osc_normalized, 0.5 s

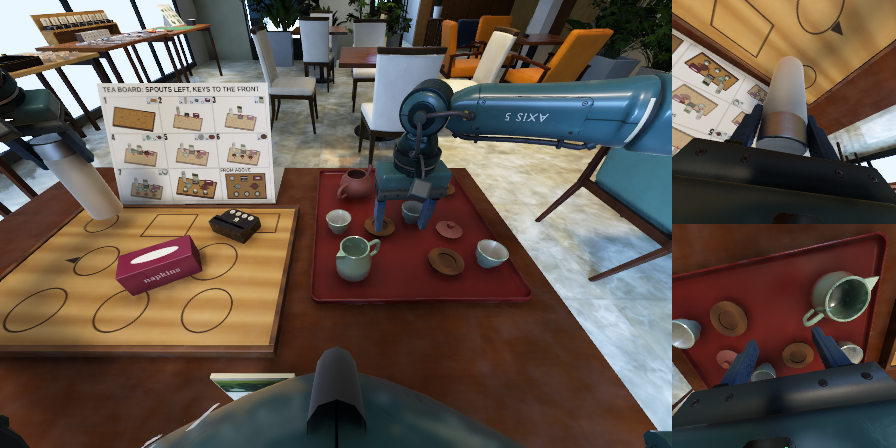R 461 -122 857, -1 -1 -100, -7 100 -1, 74. L 542 515 948, 31 14 -94, -41 91 0, 57. Base. Head 0 43. Camera 113 1 1179, 73 0 -68, 0 -100 0

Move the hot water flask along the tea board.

[0.000, 0.000, 0.000, 0.000, 0.000, 0.000, -0.35, 0.067, 0.274, -0.028, -0.007, 0.014, 0.130, 0.14, 0.000, 0.000, 0.000, 0.000, 0.000]
